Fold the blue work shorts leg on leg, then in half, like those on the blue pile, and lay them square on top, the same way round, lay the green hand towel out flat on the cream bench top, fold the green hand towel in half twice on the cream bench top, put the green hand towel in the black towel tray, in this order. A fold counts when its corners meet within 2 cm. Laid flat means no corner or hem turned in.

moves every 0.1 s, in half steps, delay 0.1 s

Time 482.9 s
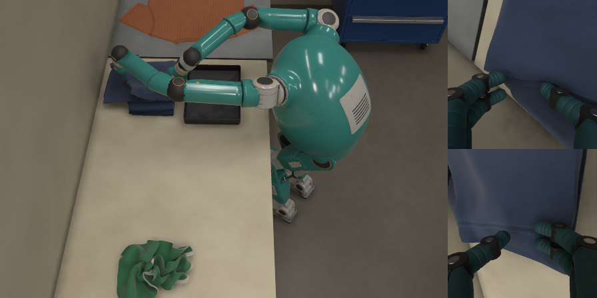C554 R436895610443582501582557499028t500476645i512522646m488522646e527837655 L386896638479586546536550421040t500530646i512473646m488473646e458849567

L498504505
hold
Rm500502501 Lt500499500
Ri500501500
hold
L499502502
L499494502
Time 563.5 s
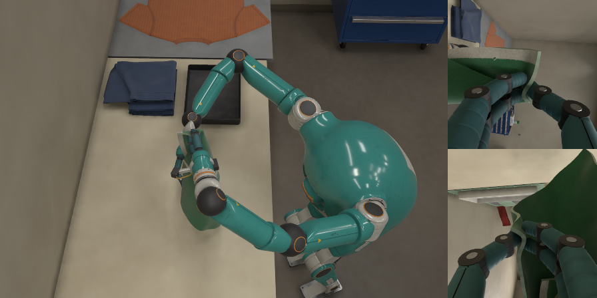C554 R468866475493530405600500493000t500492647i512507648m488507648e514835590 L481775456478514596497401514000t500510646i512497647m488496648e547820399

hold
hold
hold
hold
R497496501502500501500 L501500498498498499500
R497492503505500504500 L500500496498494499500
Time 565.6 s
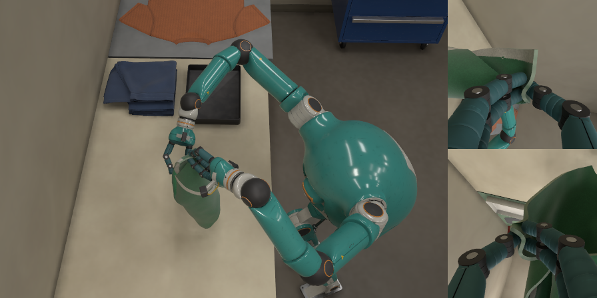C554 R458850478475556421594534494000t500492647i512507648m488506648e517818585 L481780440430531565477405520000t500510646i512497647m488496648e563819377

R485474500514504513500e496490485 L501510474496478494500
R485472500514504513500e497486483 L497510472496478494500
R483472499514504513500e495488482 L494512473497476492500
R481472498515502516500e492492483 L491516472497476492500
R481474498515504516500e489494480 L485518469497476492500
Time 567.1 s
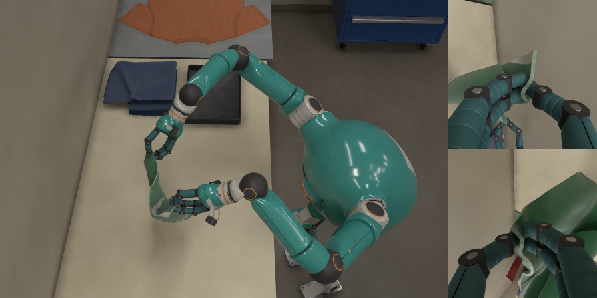C554 R442827478443566451573568507000t500492647i512507648m488506647e512809568 L469796412414551505449414503000t500510646i512497647m488496648e568813377

R479470497516506514500 L484528458499474493500
R480466495516506514500 L489528457501476492500
R482466496516506514500e494492464 L489534451501476492500
R483466494516506514500e494494464 L489532451501476492500
R482472496516506514500 L489530456501480492500
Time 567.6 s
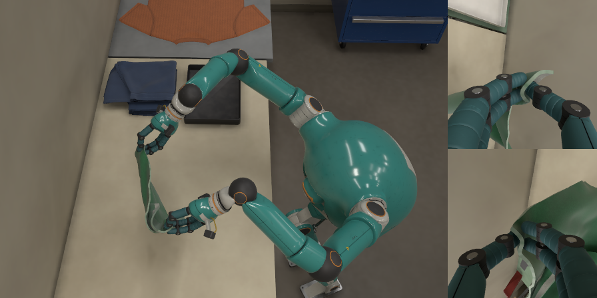C554 R437817478433565464565575514000t500492647i512507648m488506647e511806559 L465804399419557486444418489000t500510646i512497647m488496648e566813378

R485474495512504512500 L492526464501482494500
R490480498509504509500 L495520472500486496500
R492486499506504505500 L496514480499490497500
L499506488
hold
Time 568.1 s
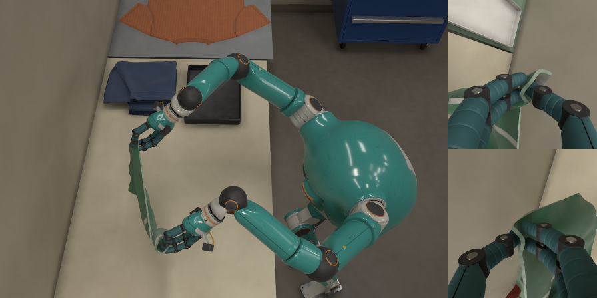C554 R433811477426562474559579520000t500492647i512507648m488506647e511804552 L463811390426562474442421480000t500510646i512497647m488496648e565814379

hold
hold
L500500500
hold
hold
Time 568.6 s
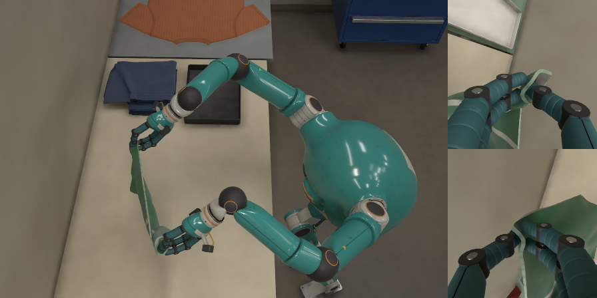C554 R433811477426562474558579520000t500492647i512507648m488506647e511804551 L464811389426562474442421480000t500510646i512497647m488496648e565814378

hold
hold
R500498500
hold
hold
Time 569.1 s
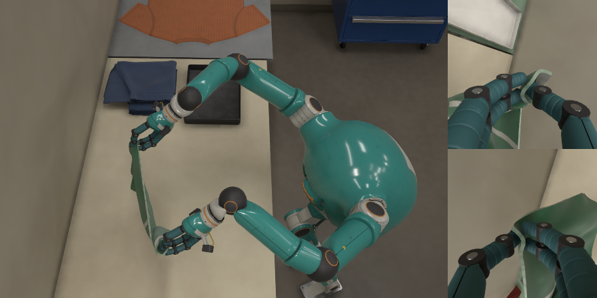C554 R433811477426562474558579520000t500492647i512507648m488506647e511804551 L464811389426562474442421480000t500510646i512497647m488496648e565814378

hold
hold
hold
hold
B500501493
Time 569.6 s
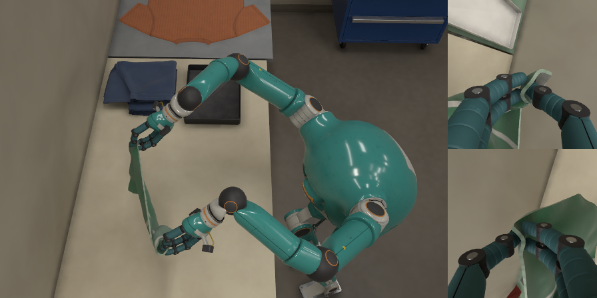C554 R433811477426562474558579520000t500492647i512507648m488506647e511804551 L464811389426562474442421480000t500510646i512497647m488496648e565814378

B501503478
B503505461
B504507447
R497502501500498500500 B504508439
R500500500 B504509436
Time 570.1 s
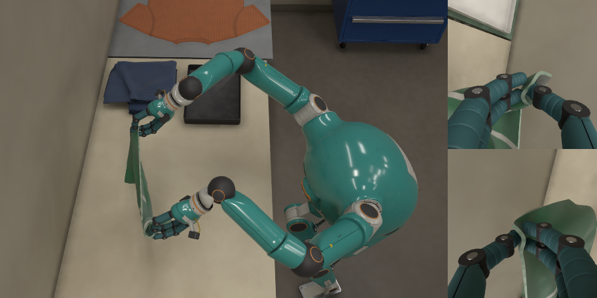C554 R432811495423562482560579514000t500492647i512507648m488506647e517804560 L453811404423562482440421486000t500510646i512497647m488496648e552814382

B505508438
B504507446
B503506459
B502504475
B500501491
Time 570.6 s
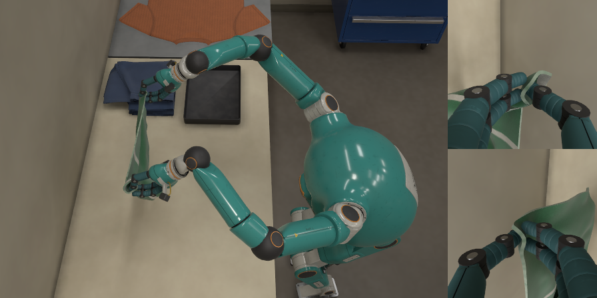C554 R435811530421562498562579501000t500492647i512507648m488506647e533804576 L436811437421562499438421499000t500510646i512497647m488496648e529814394

hold
hold
hold
hold
hold
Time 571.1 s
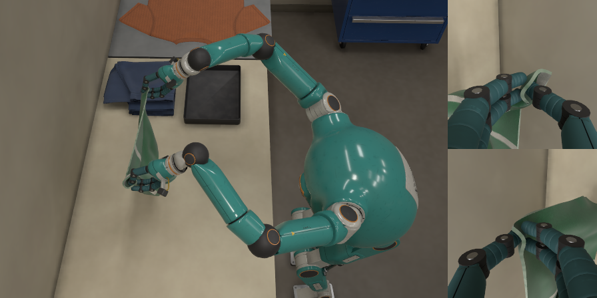C554 R436811532421562500562579500000t500492647i512507648m488506647e535804576 L436811439421562500438421500000t500510646i512497647m488496648e528814395

hold
hold
hold
hold
hold
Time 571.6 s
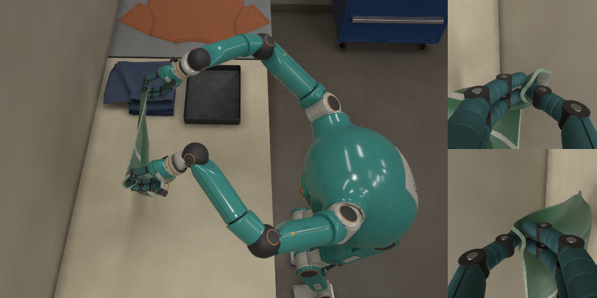C554 R436811532421562500562579500000t500492647i512507648m488506647e535804576 L436811439421562500438421500000t500510646i512497647m488496648e528814395

hold
hold
hold
hold
hold
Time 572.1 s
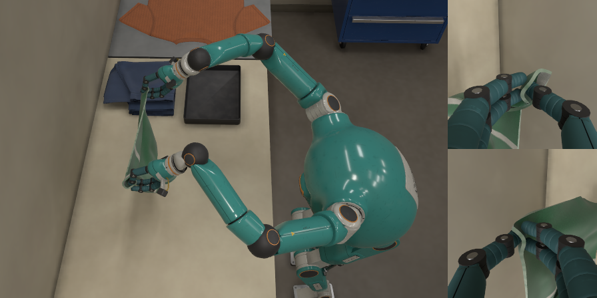C554 R436811532421562500562579500000t500492647i512507648m488506647e535804576 L436811439421562500438421500000t500510646i512497647m488496648e528814395

hold
hold
hold
hold
hold
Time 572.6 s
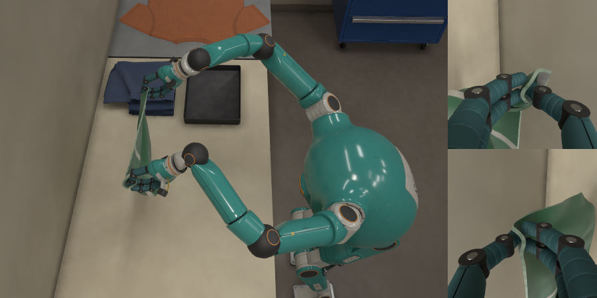C554 R436811532421562500562579500000t500492647i512507648m488506647e535804576 L436811439421562500438421500000t500510646i512497647m488496648e528814395

hold
hold
hold
hold
hold
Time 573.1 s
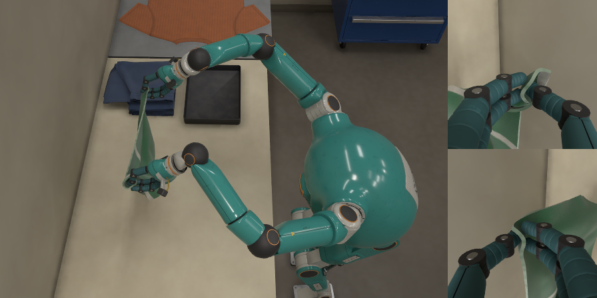C554 R436811532421562500562579500000t500492647i512507648m488506647e535804576 L436811439421562500438421500000t500510646i512497647m488496648e528814395

hold
hold
hold
hold
hold
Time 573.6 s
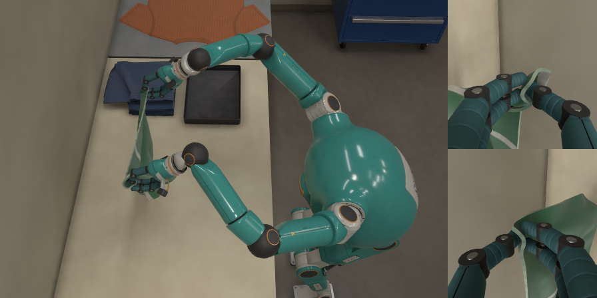C554 R436811532421562500562579500000t500492647i512507648m488506647e535804576 L436811439421562500438421500000t500510646i512497647m488496648e528814395

hold
hold
hold
hold
hold
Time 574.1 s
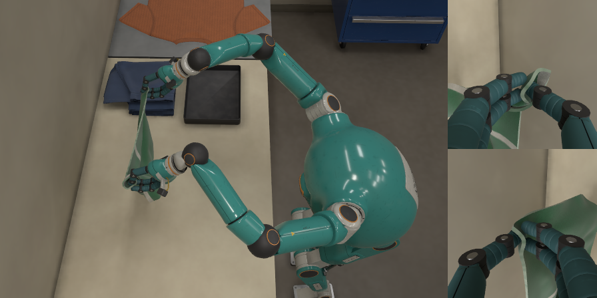C554 R436811532421562500562579500000t500492647i512507648m488506647e535804576 L436811439421562500438421500000t500510646i512497647m488496648e528814395

hold
hold
hold
hold
hold
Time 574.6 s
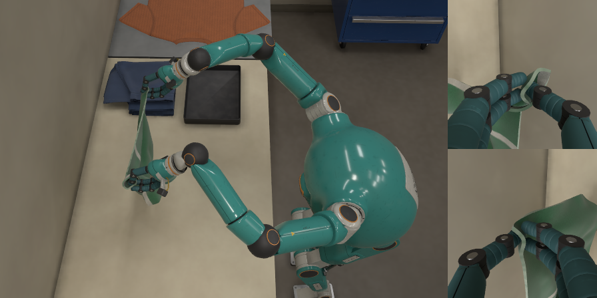C554 R436811532421562500562579500000t500492647i512507648m488506647e535804576 L436811439421562500438421500000t500510646i512497647m488496648e528814395

hold
hold
hold
hold
hold
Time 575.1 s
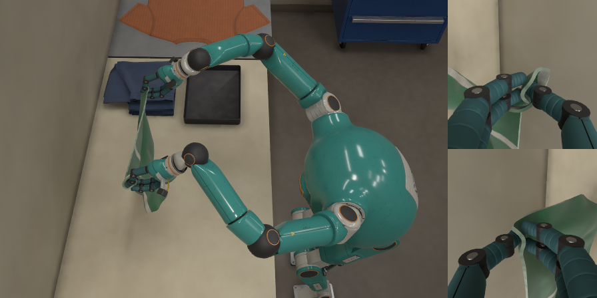C554 R436811532421562500562579500000t500492647i512507648m488506647e535804576 L436811439421562500438421500000t500510646i512497647m488496648e528814395

hold
hold
hold
hold
hold
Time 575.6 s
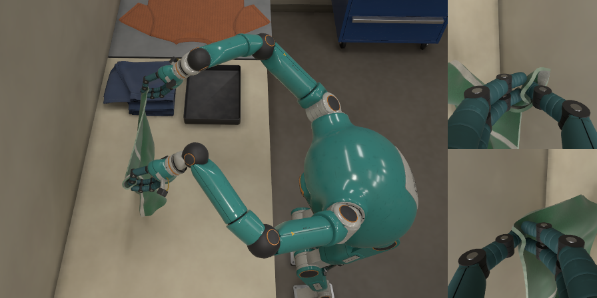C554 R436811532421562500562579500000t500492647i512507648m488506647e535804576 L436811439421562500438421500000t500510646i512497647m488496648e528814395

hold
hold
hold
hold
hold
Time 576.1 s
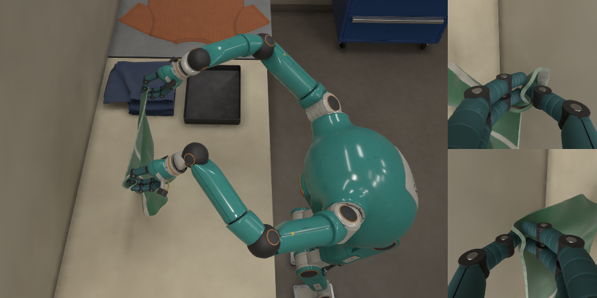C554 R436811532421562500562579500000t500492647i512507648m488506647e535804576 L436811439421562500438421500000t500510646i512497647m488496648e528814395

hold
hold
hold
hold
hold
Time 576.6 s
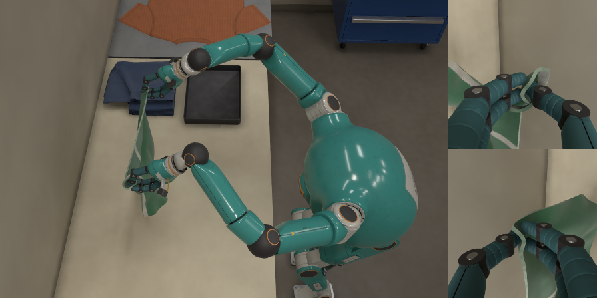C554 R436811532421562500562579500000t500492647i512507648m488506647e535804576 L436811439421562500438421500000t500510646i512497647m488496648e528814395

hold
hold
hold
hold
hold
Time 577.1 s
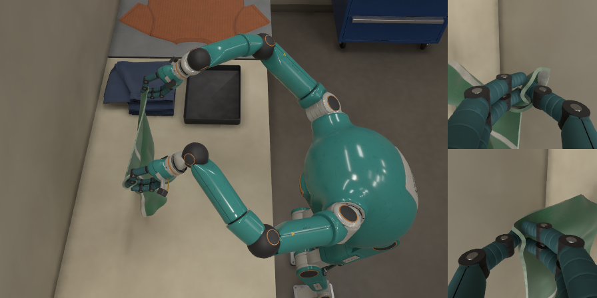C554 R436811532421562500562579500000t500492647i512507648m488506647e535804576 L436811439421562500438421500000t500510646i512497647m488496648e528814395

hold
hold
hold
hold
hold
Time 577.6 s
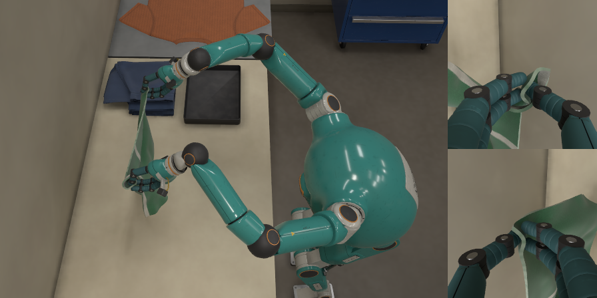C554 R436811532421562500562579500000t500492647i512507648m488506647e535804576 L436811439421562500438421500000t500510646i512497647m488496648e528814395

hold
hold
hold
hold
hold
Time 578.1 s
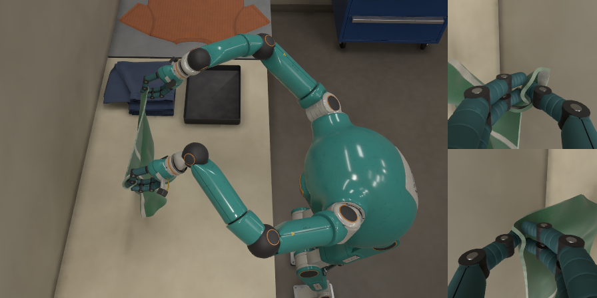C554 R436811532421562500562579500000t500492647i512507648m488506647e535804576 L436811439421562500438421500000t500510646i512497647m488496648e528814395

R502496496504498502500 L502504501502500501500
R503490493507496503500e496502498 L503508503504500500500
R508486488514492504500e495506498 L505514504507498499500
R508484486517490506500 L506518505510498498500
R510478483521488507500 L508522506512498499500
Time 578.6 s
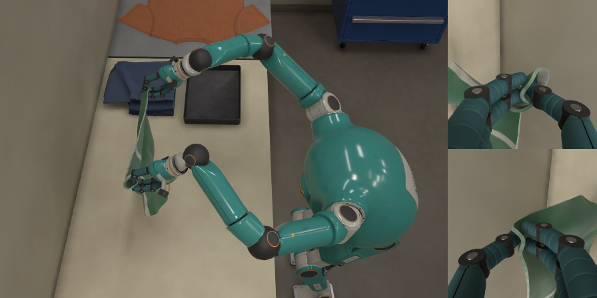C554 R437809531420560501560580507000t500492647i512507648m488506647e534804576 L436813440421562501438421498000t500510646i512497647m488496648e528815394

R512472479523486508500e500494491 L509524509512498499500
R513474477525486509500e495500491 L511528509512498497500
R510476478525486509500e497498492 L512526512514498498500
R511474481525486509500e497496492 L512526512514498498500
R512474479525486509500e494500493 L512526512514498498500
